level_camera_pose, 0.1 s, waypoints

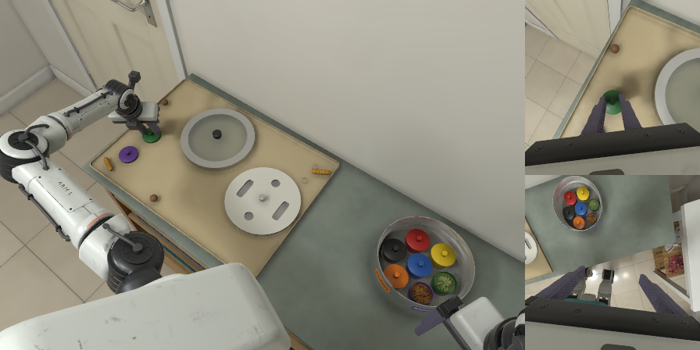R 261 653 63, 0 100 0, 46 0 -89, 128. L -379 978 779, 1 95 31, 100 0 -2, 30. Base. Camera 1808, -2 85 53, 100 3 0
R565663266500600500546500411128 L405744445501595531600500498030 B500500500

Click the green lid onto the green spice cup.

L405744445501595532600500497030
